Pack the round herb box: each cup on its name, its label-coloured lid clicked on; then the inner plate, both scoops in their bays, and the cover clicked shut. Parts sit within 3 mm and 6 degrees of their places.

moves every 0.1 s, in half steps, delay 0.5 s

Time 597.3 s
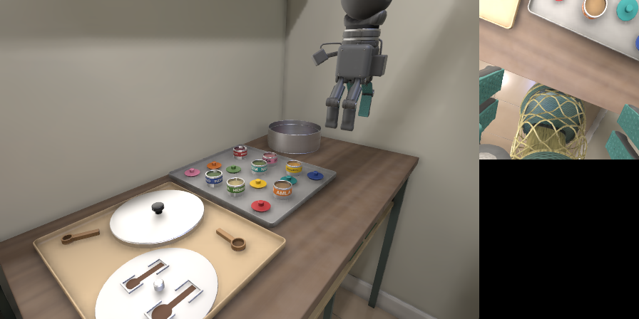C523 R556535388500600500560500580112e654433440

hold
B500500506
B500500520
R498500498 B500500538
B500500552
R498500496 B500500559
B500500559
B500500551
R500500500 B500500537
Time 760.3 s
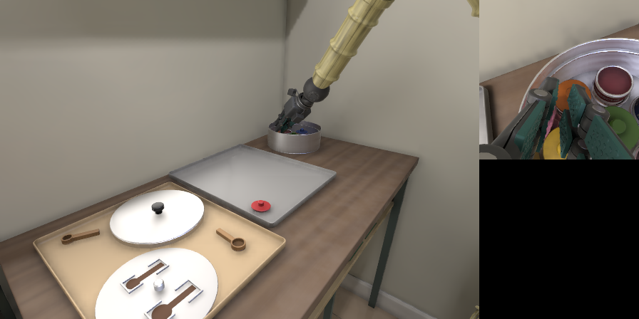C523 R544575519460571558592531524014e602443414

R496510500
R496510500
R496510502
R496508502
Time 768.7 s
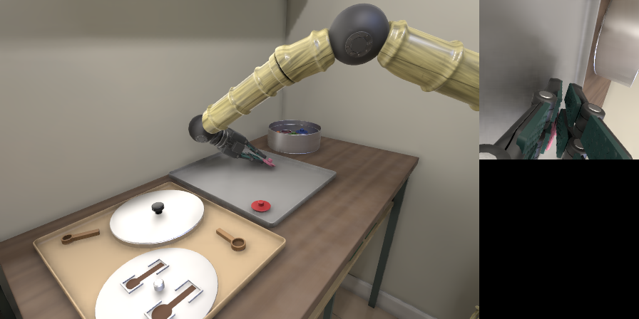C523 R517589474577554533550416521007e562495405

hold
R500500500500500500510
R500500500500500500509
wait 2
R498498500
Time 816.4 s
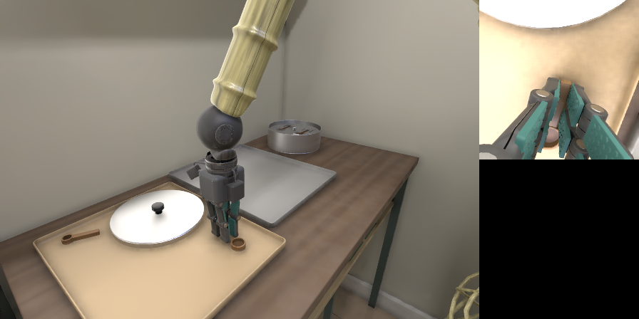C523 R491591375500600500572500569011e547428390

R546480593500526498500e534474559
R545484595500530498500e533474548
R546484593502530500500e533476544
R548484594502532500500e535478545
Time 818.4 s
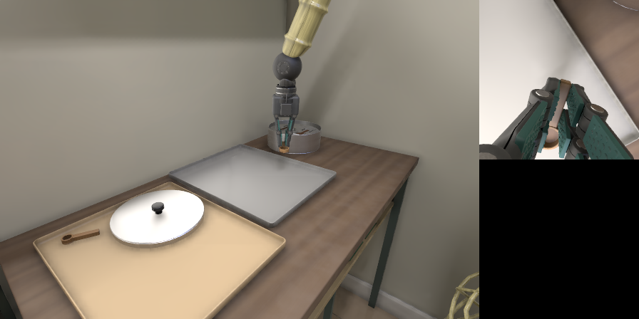C523 R539572468500600499599500488011e586406443

R548494592500532500500e528508534
R544496585502530498500e522510532
R541496577502526498500e518512527
R534498563502522500500
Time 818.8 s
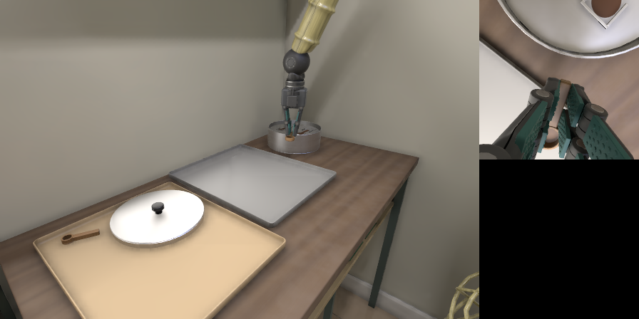C523 R550570488500600500594500465011e594407452

R525502548502516500500
R516504533502512500500
R509506519500508500500
R506504506
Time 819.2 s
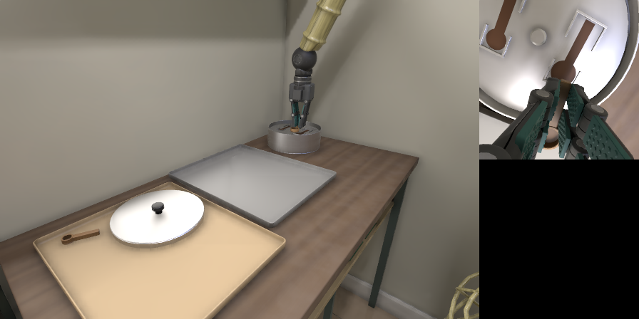C523 R560569508500600499583500444011e602409461

hold
R500498498
hold
hold
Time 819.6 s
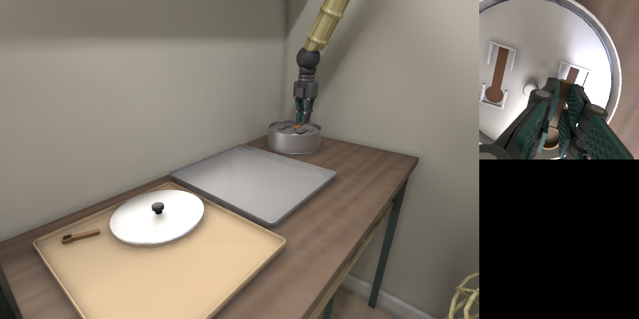C523 R566570519500600500574500433011e604411465

hold
R504502496
R510508495
R513518493
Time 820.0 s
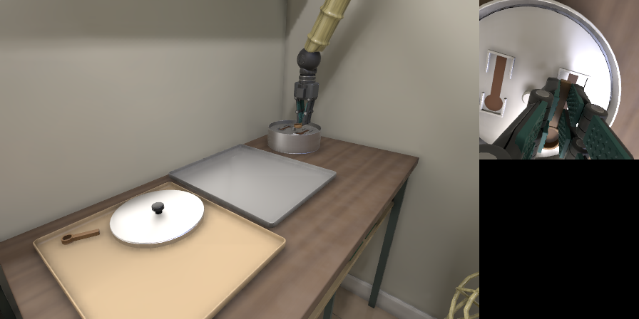C523 R567570520500600500573500432011e604412466

R513524493
R506522496
R502514498
R500510498
R500508498
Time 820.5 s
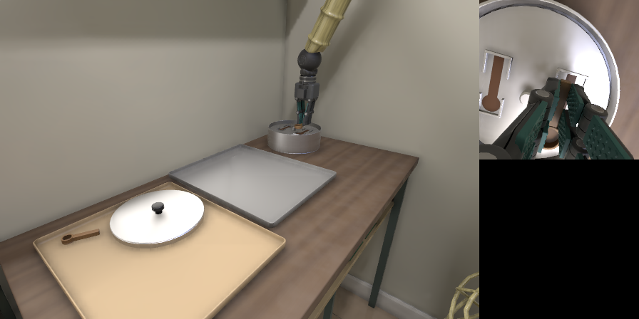C523 R568571520500600500573500432011e605412467

hold
hold
R500500500
hold
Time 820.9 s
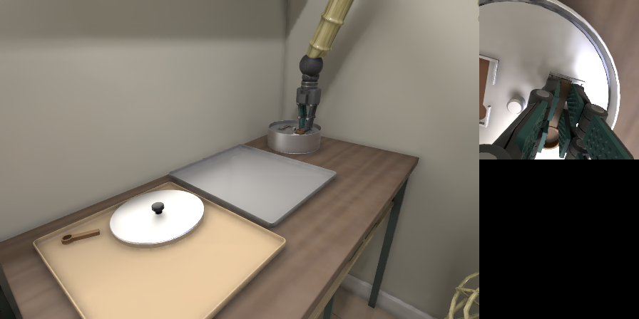C523 R569576519500600500573500432011e604414469

hold
hold
hold
hold
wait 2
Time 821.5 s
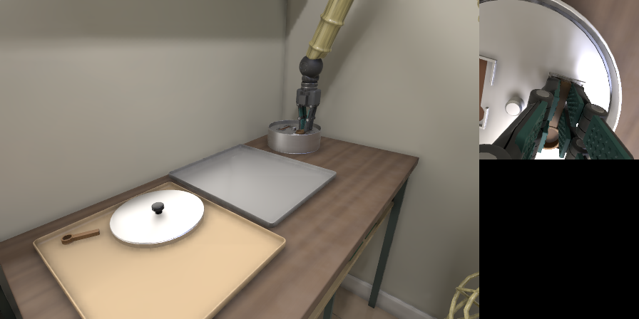C523 R569577519500600500573500432011e603415469

R500498498500500500510
R500498498500500500509
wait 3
R496490496
R489480489
R470470470
R451468452
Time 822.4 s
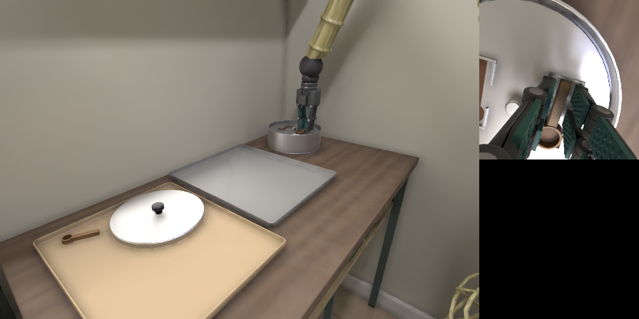C523 R569577519500600500573500432020e603415469

R434474437
R423482428
R419490424500504500500
R417496422500506500500e444498444
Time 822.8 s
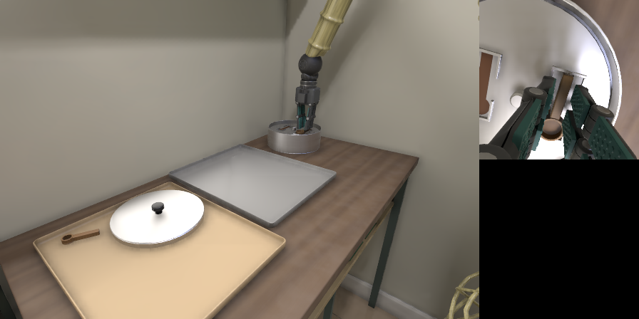C523 R567574518500600500573500432020e603413467

R419498424500506500500e448502448
R417500424498508500503
R419502424498508500500
R417504424500508502500
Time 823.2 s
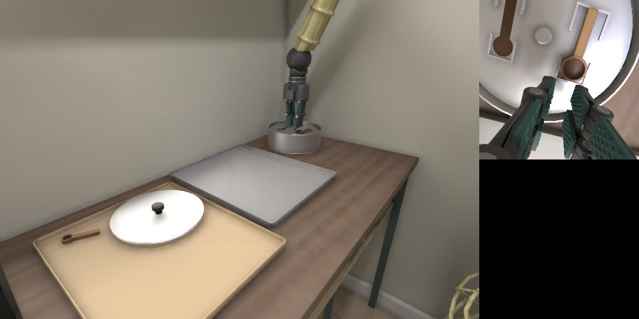C523 R552569504500600500573500432020e594409456

R417504424500508502500
R419506424500506502500
R421506426500506500500
R421508426498508500500
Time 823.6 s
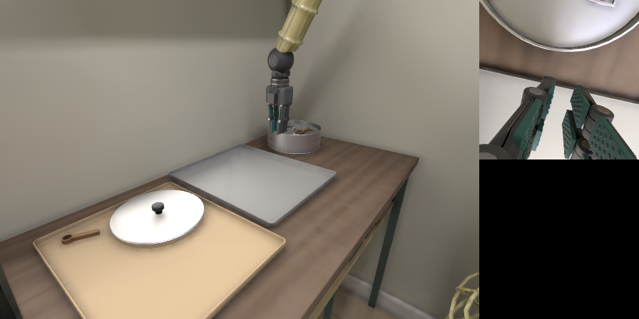C523 R534569488501600500569499428020e581410443

R417508424498508502500e460524447
R417510424500508502500e462526447
R419510424500508502500
R421510426500506500500
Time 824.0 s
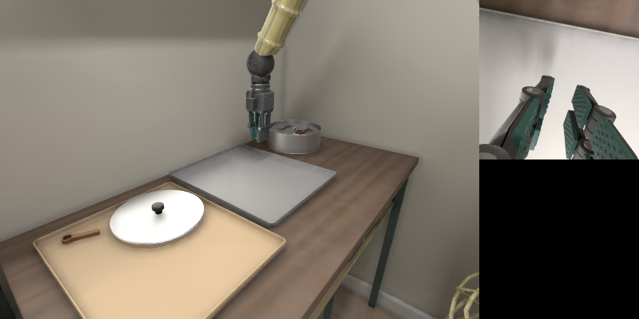C523 R516570472500600501565500424023e569413429

R419508426500506500500
R419510426500508502500
R419510424498508502500
R419510426498508502500
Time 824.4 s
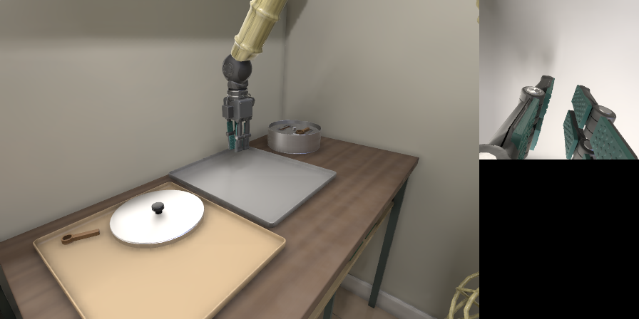C523 R498572456500600500560500420023e559418415

R419510426500508502500
R419512424500506500500
R419510424500506500500
R421510426500508502500
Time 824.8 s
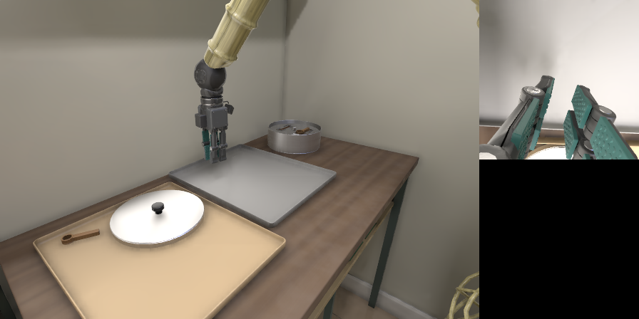C523 R480574440500600500556500417023e550426401

R419512426500508502500
R419512426500508502500
R419512426500506502500
R419512426500506502500
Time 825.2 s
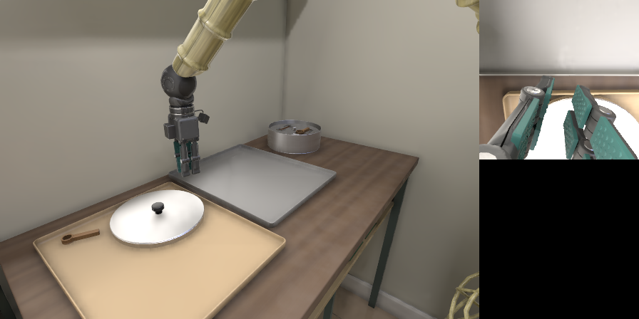C523 R462576424501600500551500414023e542436389

R419514426500508502500
R421514430500508502500
R421516430498508502500
R426516435498506502500
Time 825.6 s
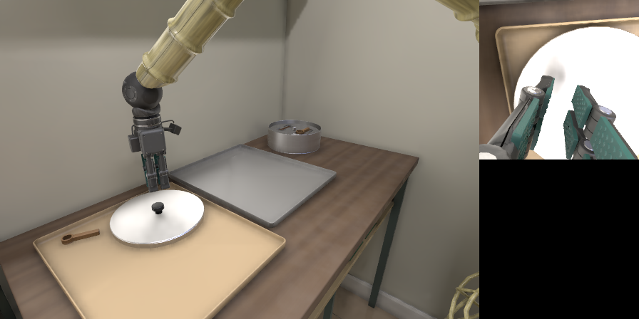C523 R444579408501600500546500411023e536448378

R438516445500506502500
R451514458500504502500
R468512472500504502500
R481510487
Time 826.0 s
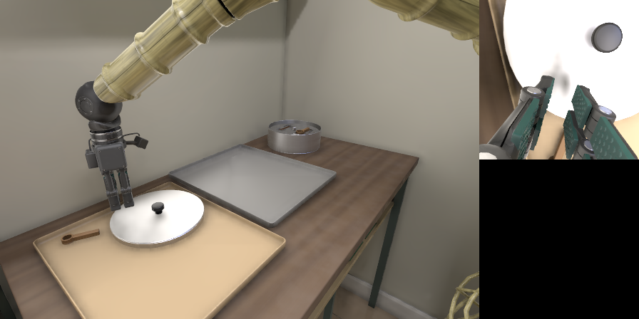C523 R426582392501600500541500409023e530465371

R492506495
hold
hold
R500502498500498500500
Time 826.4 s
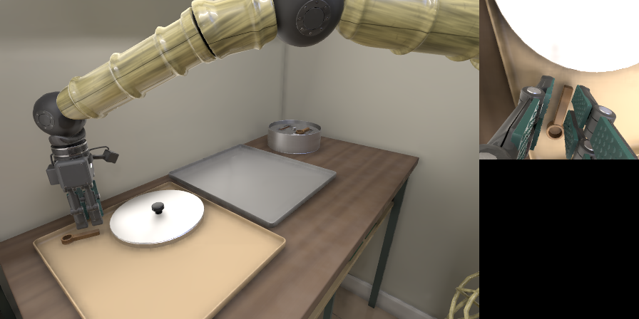C523 R413585381501600500538500407023e526484371

R500508496
R500516494500496500500
R502520494
R502518496
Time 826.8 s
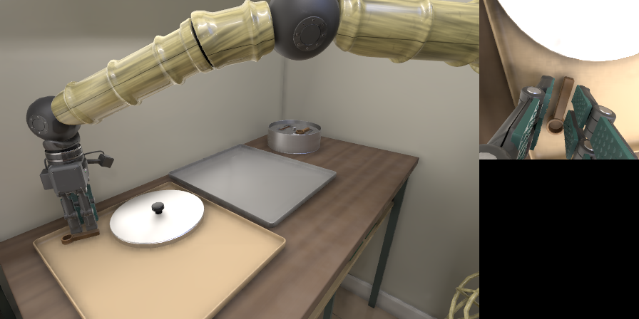C523 R412586380500600500537500407023e525490371

R500512498
R500504500
hold
R500498500500500500477
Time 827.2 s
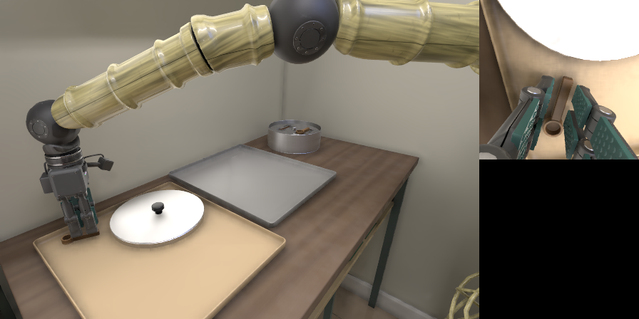C523 R412589379500600500539500408023e525491371

hold
hold
hold
hold
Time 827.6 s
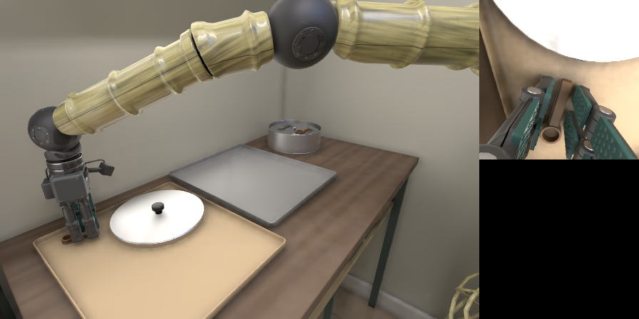C523 R412591379500600500539500408023e525493371

hold
R502488502
R506476504
R519458517
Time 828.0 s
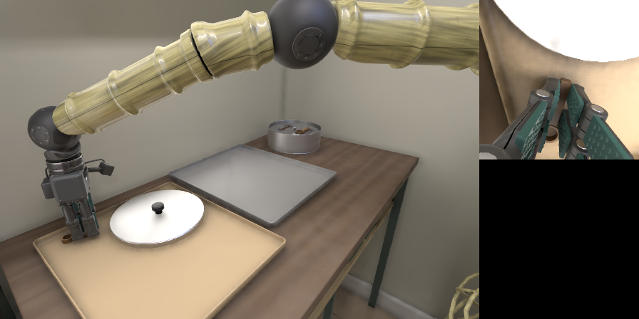C523 R412591379500600500539500408011e525493371

R534450534
R548448556500498500500
R561460568
R567470577500496498500
R568478581500494498500
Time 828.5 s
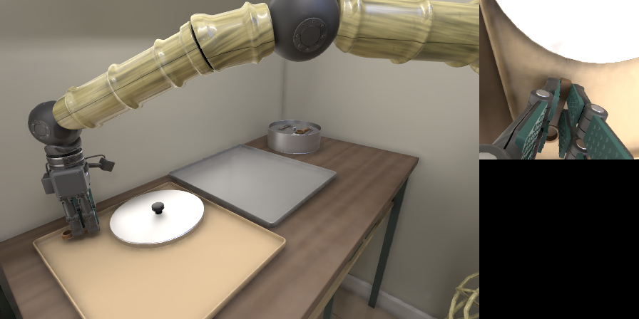C523 R413588380500600500539500408011e525490371

R570484583500492498500
R570488583500492498500
R570492581500494498500e521442544
R570492581502494500500e521444548
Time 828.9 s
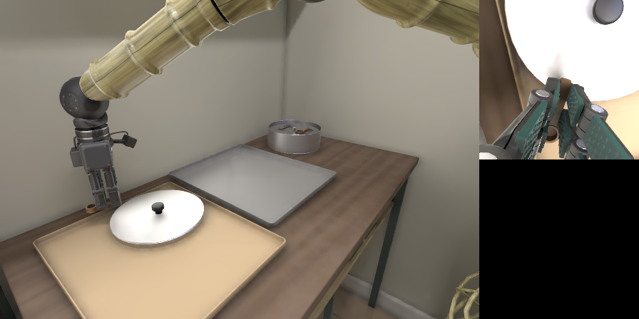C523 R424578392499600500540500408011e529469371

R570492583502494500500
R570492583500494498500
R570494583500494498500
R570494585500492500500
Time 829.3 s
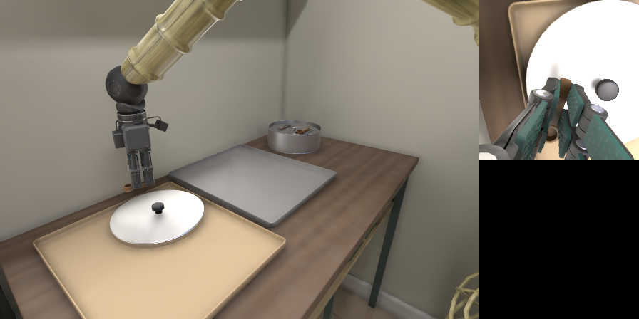C523 R440575410500600500545500411011e534452378

R572492583500492500500
R572492583500494498500
R570492581502494498500
R568494581502494498500
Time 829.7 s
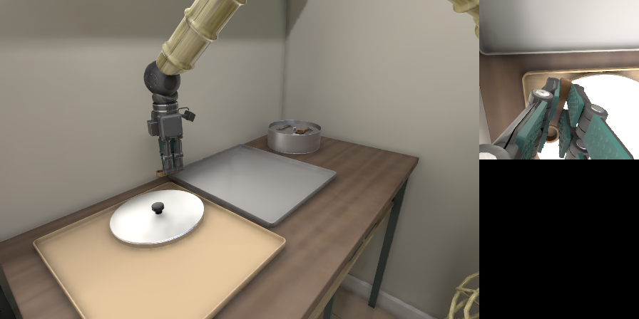C523 R455574428500600500549500413011e539441388

R568492583500494500500
R572492583500494500500
R570492583500494500500e537474569
R570494581500494498500e537480567
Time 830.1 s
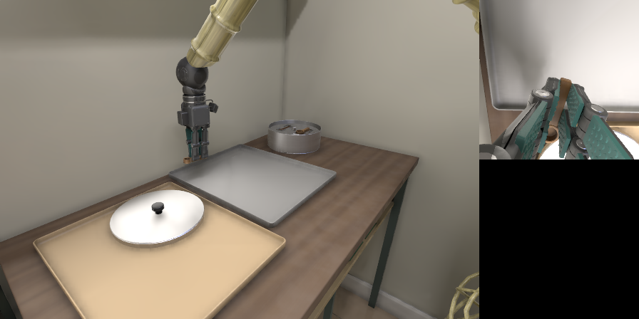C523 R471573446500600500554500416011e545432401

R570494581502492498500e538482563
R570492581502492500500e538482561
R570492583500494500500e540484561
R570494583500494500500e540490561
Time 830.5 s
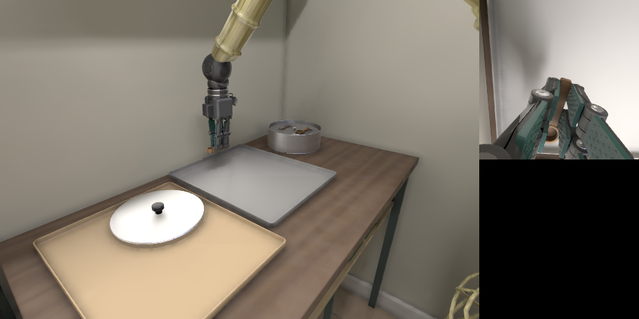C523 R487571464499600500558500418011e552426414

R570494581500494498500e542492561
R568492581502494498500
R568494581502494500500
R570494581500494500500
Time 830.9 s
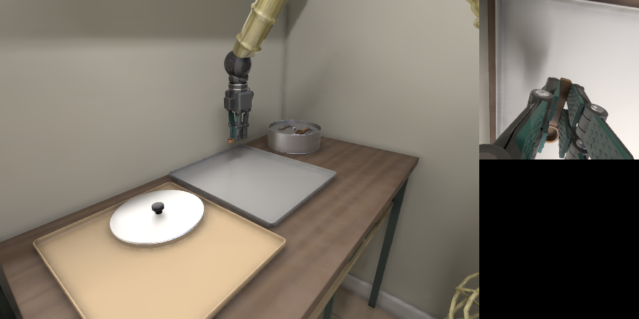C523 R502570481500600500562500422011e561421429

R572496581500492500500
R570496581502492500500
R567496579502494500500
R561496572502496498500e545506549
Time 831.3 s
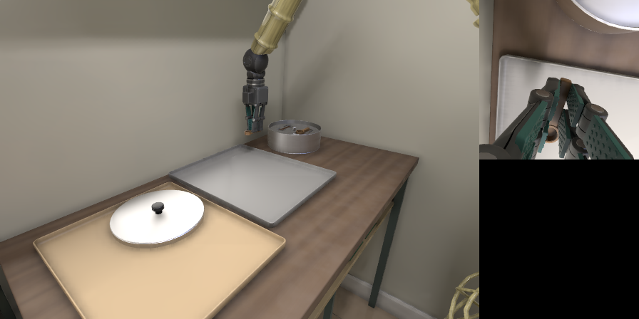C523 R518569499500600500566500425011e571419443

R556500562500496498500e539508545
R548500556500496500500
R539502545502496500500
R530502534
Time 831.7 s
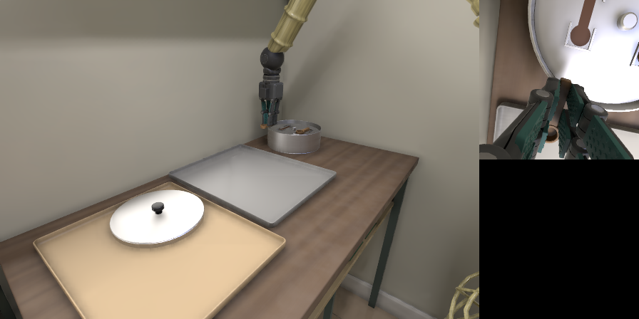C523 R534569517499600500570500428011e582418456

R520502523502498500500
R513504513500498500500
R506504504
R502500500
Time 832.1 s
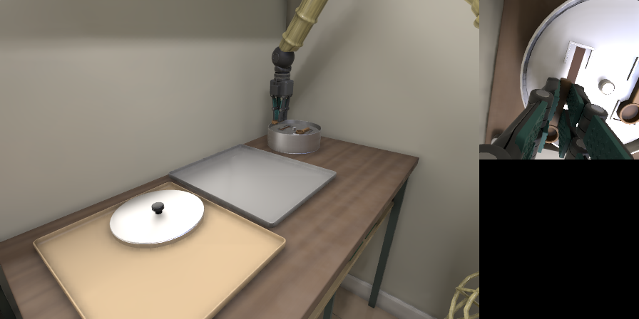C523 R545569530500600499572500431011e591420466

R500498498
hold
hold
hold
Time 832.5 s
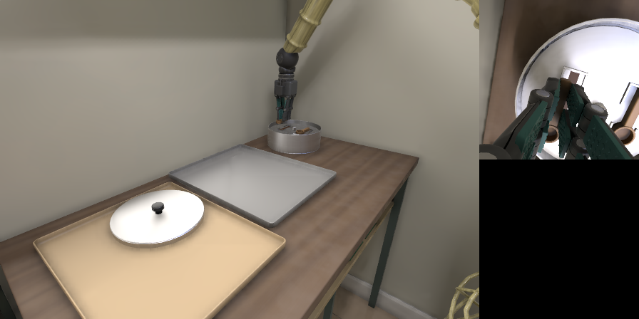C523 R550570535500600500573500432011e594421470

hold
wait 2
R506502494
R511508493
R513518493
